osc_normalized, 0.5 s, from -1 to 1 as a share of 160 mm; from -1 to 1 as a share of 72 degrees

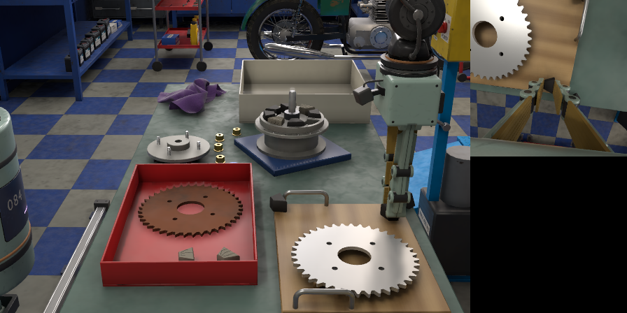R 880 -110 49, 0 0 -100, -2 100 0, 23. Camera 635 -1069 561, -4 91 -41, 100 4 -1

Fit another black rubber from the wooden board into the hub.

[-0.016, 0.033, 0.161, 0.000, 0.000, -0.021, 0.85]
